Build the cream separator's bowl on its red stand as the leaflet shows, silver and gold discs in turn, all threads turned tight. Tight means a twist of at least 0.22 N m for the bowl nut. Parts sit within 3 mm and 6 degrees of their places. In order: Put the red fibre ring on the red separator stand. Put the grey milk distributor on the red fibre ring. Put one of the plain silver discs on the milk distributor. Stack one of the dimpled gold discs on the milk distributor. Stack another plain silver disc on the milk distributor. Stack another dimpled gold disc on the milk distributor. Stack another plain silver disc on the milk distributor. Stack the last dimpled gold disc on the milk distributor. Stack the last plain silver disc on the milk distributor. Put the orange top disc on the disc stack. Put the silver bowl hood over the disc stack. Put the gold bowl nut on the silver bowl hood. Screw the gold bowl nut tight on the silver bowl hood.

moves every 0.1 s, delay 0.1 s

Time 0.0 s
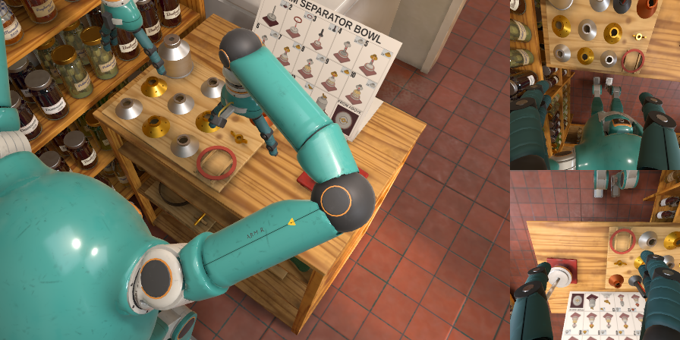C558 R498686389500600500417500556126t500425646i512574647m488574647e535641326 L437669431500600501583500444126t500575645i512426647m488426647e366633439

hold
B500499499
B502495496
B503489491
B505483486
B506478482
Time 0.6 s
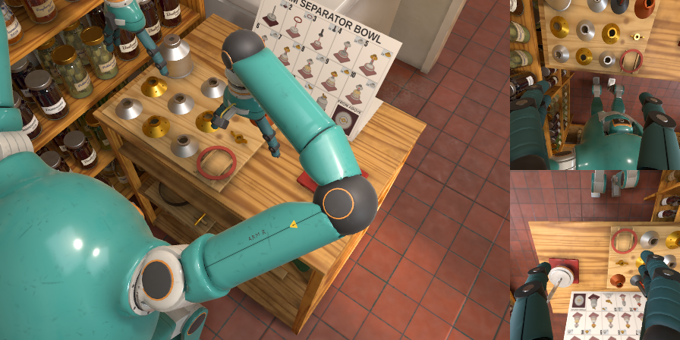C558 R500686387501600500418501557126t500425646i512574647m488574647e537641324 L440669430500600501582500443126t500575645i512426647m488426647e369633439

B507474479
B508470476
B509467473
B510465471
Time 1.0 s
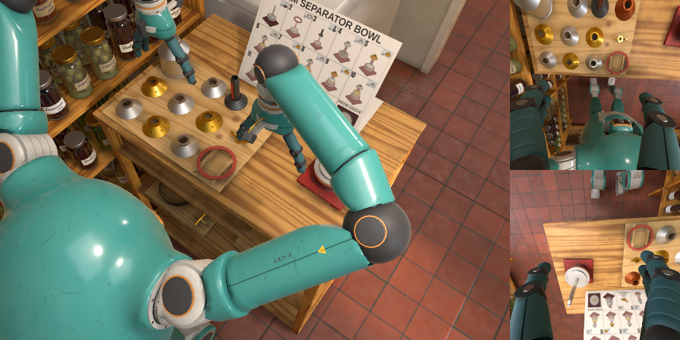C558 R515686378501600500421501562126t500425646i512574647m488574647e547641312 L457669424500600501579500438126t500575645i512426647m488426647e387633437

B510464470
B510463470
B510463470
B510464471
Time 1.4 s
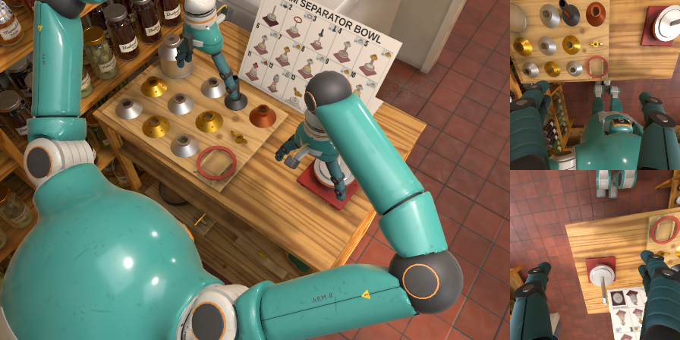C558 R534686363500600500427500568126t500425646i512574647m488574647e561641294 L481669414500600501573500432126t500575645i512426647m488426647e412633433

B509466473
B508469475
B507473478
B506478481
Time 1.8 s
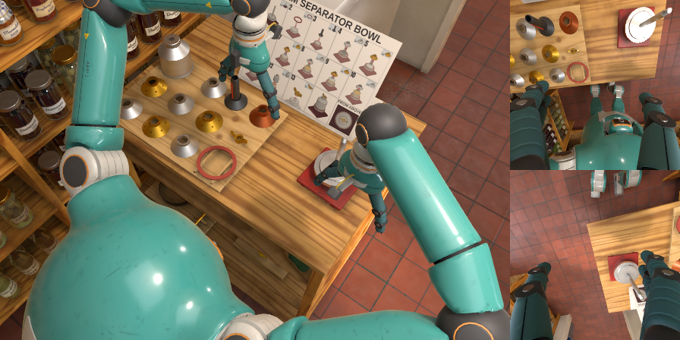C558 R552686347500600500433500574126t500425646i512574647m488574647e572641276 L503669402500600501567501426126t500575645i512426647m488426647e436633427

B505482485
B504487489
B502493494
hold
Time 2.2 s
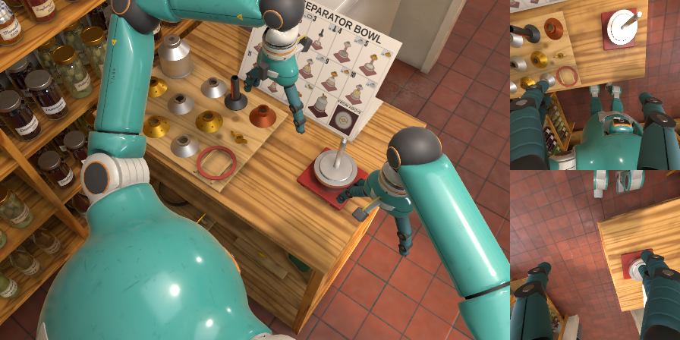C558 R560686337500600500437500577126t500425646i512574647m488574647e578641266 L514669395500600501563501423126t500575645i512426647m488426647e448633423

hold
hold
hold
hold
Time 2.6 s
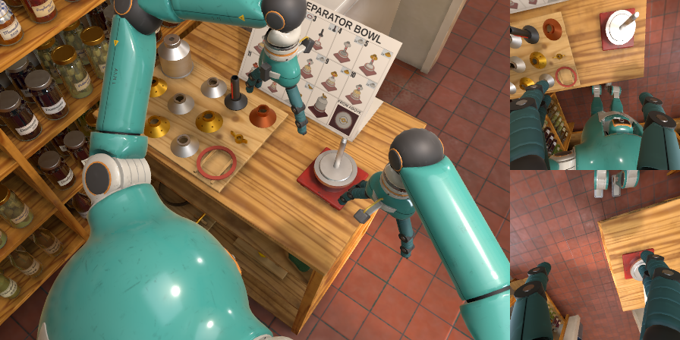C558 R560686337500600500437500577126t500425646i512574647m488574647e578641265 L514669395500600501563500423126t500575645i512426647m488426647e449633423

R501500493 L493508503497496500500t500498501i500502501m500502501
R501500487 L485517508494492501500t500490504i500508503m500508503
R500500484 L476527513491487502500t500496501i500503501m500503501
R501500483 L470534515488483503500t500488504i500509503m500509503
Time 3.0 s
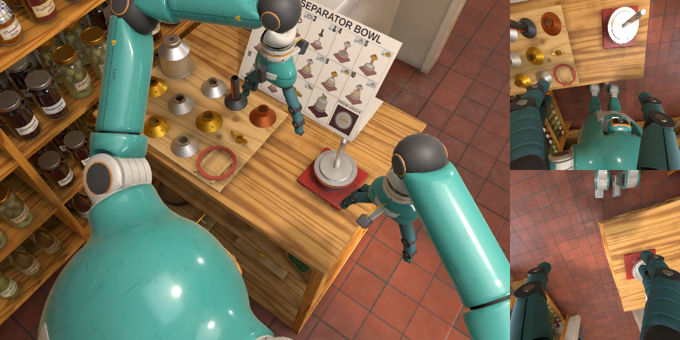C558 R561686334500600500437500578126t500425646i512574647m488574647e578642263 L512673396500600496568497426126t500573647i512428647m488428647e445636425

R501500484 L466539517486481504500t500481504i500515504m500515504
R501500486 L463541518486480505500t500505498i500496498m500496498
R501500491 L463543519486479507500t500502499i500499499m500499499
L465544518486480508500t500515495i500489496m500489496
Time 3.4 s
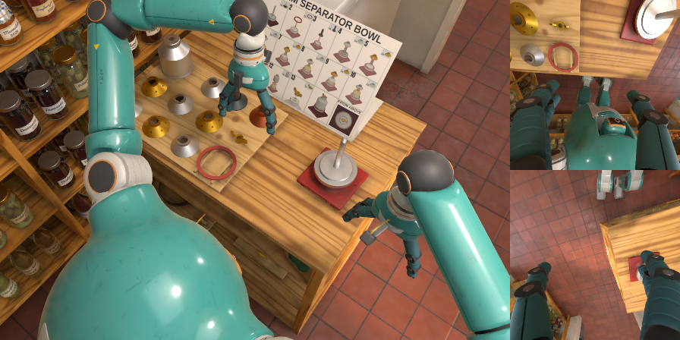C558 R562686327500600500437500578126t500425646i512574647m488574647e578644256 L498689402499597477585489449103t500558651i512439651m488439651e427648433

L469548516486481509500
L473551514486481510500i500495498m500495498
L479554511486481511500
L483555509487482512500e491513501
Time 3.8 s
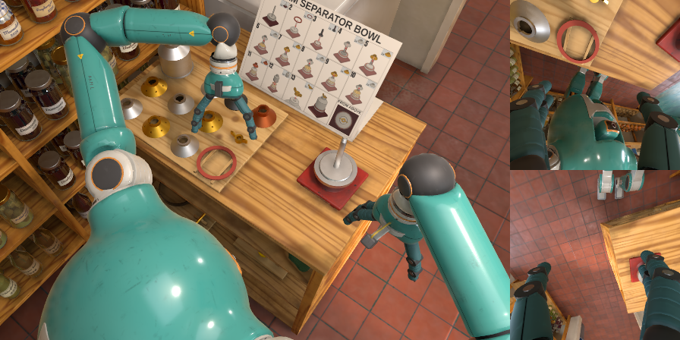C558 R562686326500600500437500577126t500425646i512574647m488574647e578644255 L484709408497590456597493478126t500572646i512429647m488429647e411660434

L488553507490487510500e499507502
L492547505493491507500
L496536503
L497524501499498501500
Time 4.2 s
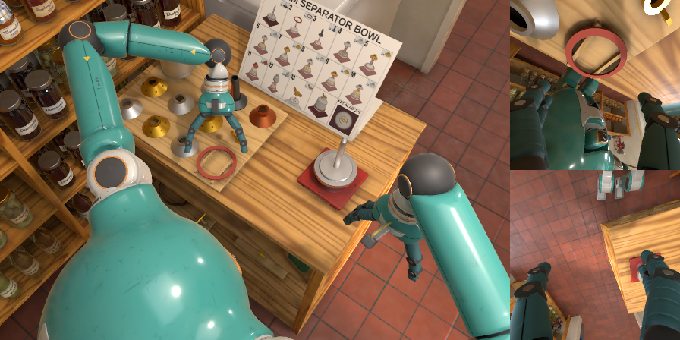C558 R562686326500600500437500578126t500425646i512574647m488574647e578644255 L478731411496580441600505499126t500574646i512428647m488428647e409664435

L499512500
L500505501
hold
L500500500
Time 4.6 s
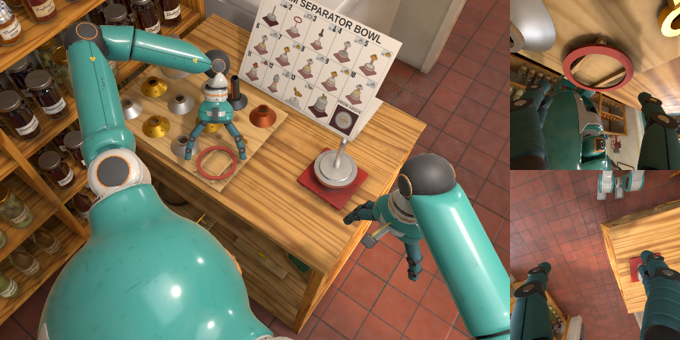C558 R562686326500600500437500578126t500425646i512574647m488574647e578644255 L478738411496580440600506501126t500574646i512428647m488428647e410666436

hold
hold
L499510499
L499519498
L500518499
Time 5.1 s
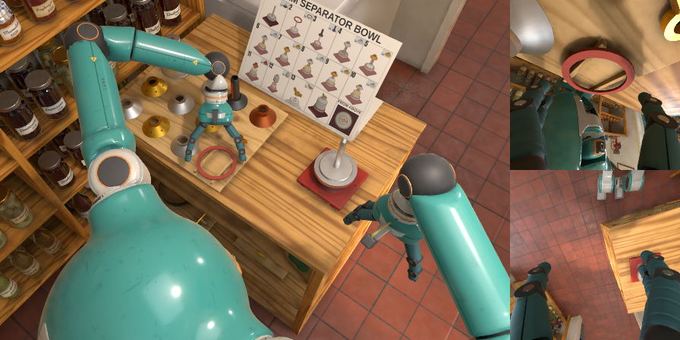C558 R562686326500600500437500578126t500425646i512574647m488574647e578644255 L477741411496580440600506501126t500574646i512428647m488428647e411666436

L500513500
L500507500
hold
hold
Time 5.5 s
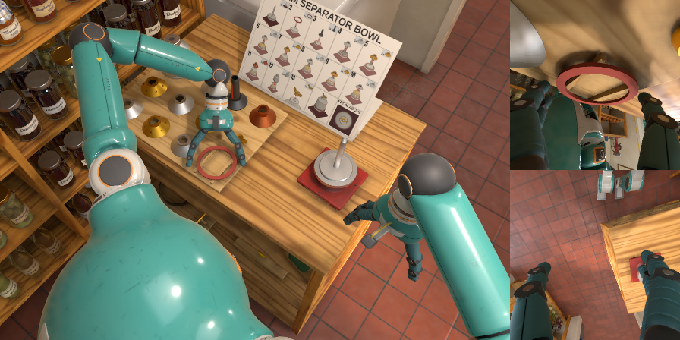C558 R562686326500600500437500578126t500425646i512574647m488574647e578644255 L477746411496580440600506501126t500574646i512428647m488428647e413667437

hold
Lt500502498i500503500
Lt500496501i500510503
Lt500495502i500511503
Lt500493503i500510503
Li500507501
Lt500498500i500505500
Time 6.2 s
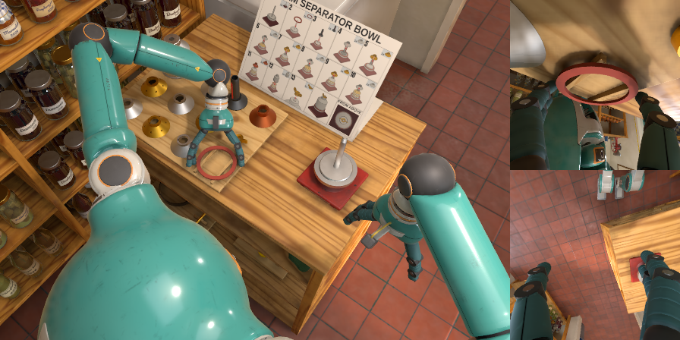C558 R562686326500600500437500578126t500425646i512574647m488574647e578644255 L477746411496580440600506501118t500569647i512439650m488428647e412667437

Lt500499500i500504500
Lt500499500i500504500
Lt500497500i500504500
Li500505500
Li500505500
Lt500495501i500506500
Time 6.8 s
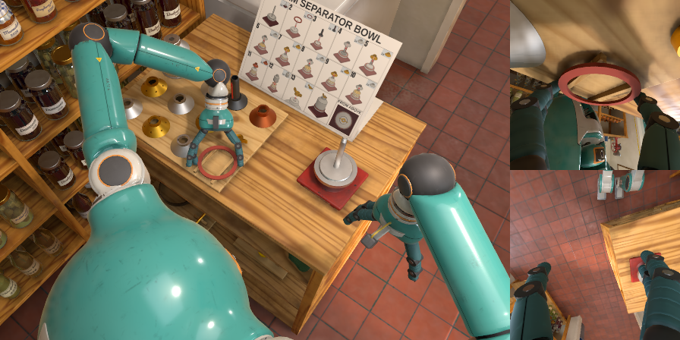C558 R562686326500600500437500578126t500425646i512574647m488574647e578644255 L477746411496580440600506501114t500567647i512444649m488428647e412667437

L500498500t500494501
L500488500
L501475500
L503460499500499500500
L508449498500498500500
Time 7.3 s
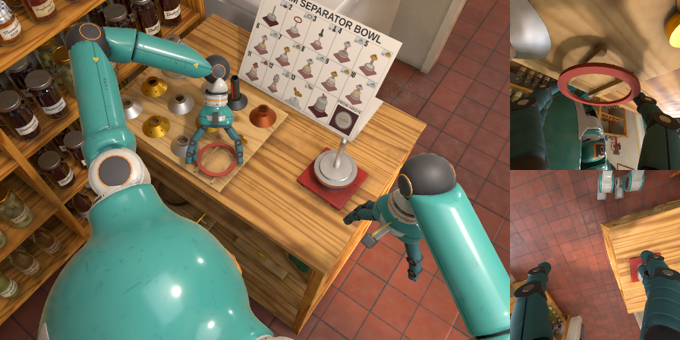C558 R562686326500600500437500578126t500425646i512574647m488574647e578644255 L478741411496580440600506501112t500565647i512443649m488428647e411666436

L519445497501496500500
L531448496501494500500e516487501
L543457494500493500500e530483503
L551466493500492500500
